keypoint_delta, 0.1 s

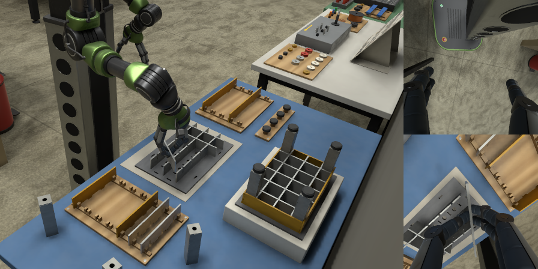R -28 700 852, -7 100 -3, -93 -8 -36, 0, tips 0 -8 144, 12 7 146, -12 7 146. L -239 744 1513, -9 99 4, -90 -10 41, 126, tips 0 75 145, 12 -74 147, -12 -74 147. Base. Camera 822, 6 60 80, 100 -9 0

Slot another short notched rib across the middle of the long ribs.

R526499539498500500502500493t500523487i500480489m500478488 B500500500
